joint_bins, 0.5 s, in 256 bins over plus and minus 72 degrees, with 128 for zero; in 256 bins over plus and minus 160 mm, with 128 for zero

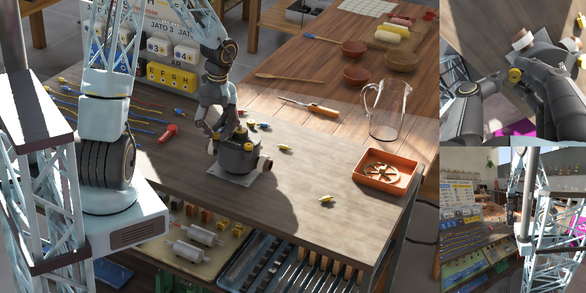R joints -51 23 -27 126 18 35 20, 505 239 973, 0 0 -100, 99 -15 0, 21, tips 0 -19 175, 30 11 175, 0 25 179, -30 11 175. Torso joints 519. Base. Camera -321 -1158 2010, 43 71 -56, 87 -50 4

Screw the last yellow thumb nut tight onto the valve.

108 134 104 127 146 133 206 10 128 129 127 128 127 127 128 127 127 128 127 128 128 128 128 128
